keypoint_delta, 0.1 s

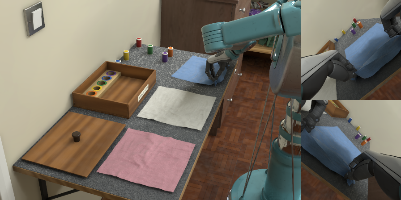R 353 829 1661, 1 100 -1, -93 1 36, 1, tips 15 37 126, 21 58 125, 4 49 126. L 285 811 1494, -1 100 0, 94 1 -35, 0, tips 14 -42 124, 23 -51 126, 5 -49 125. Base. Camera 845, 1 53 85, 100 -1 0

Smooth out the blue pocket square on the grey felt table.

R500503501497500502505500498t502518493i499491497m500494496 L500500500504500499495500502t504468484i495524488m500508495 B500500500
